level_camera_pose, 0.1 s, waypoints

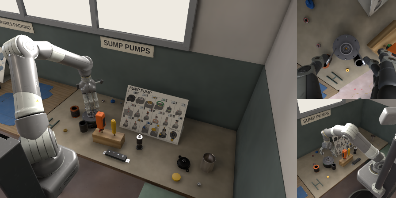R -351 846 1098, 1 100 0, 41 -1 -91, 108, tips 0 -68 177, 30 100 175, 0 63 178, -30 100 175. Base. Camera 1029, 3 59 81, 100 -4 0
R412711524501600500541499409108t500500500i500500500m500500500r500500500 B500500500

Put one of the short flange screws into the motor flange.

R412701524501600500541499409117t500498499i500523483m500507500r500522484
